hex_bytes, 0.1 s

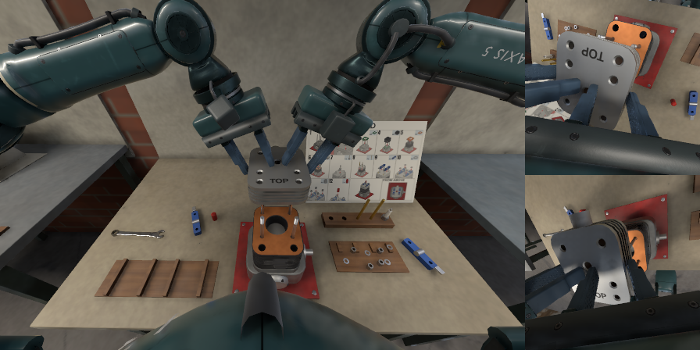R 70 203 268, -38 92 0, 92 38 -1, 42. L -11 205 268, 37 93 -1, -93 37 0, 42. Base. Head 0 41. Camera 527, 0 66 75, 100 0 0

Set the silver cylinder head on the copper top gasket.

800800800800800800B21800800800800800800B197358057FF800800
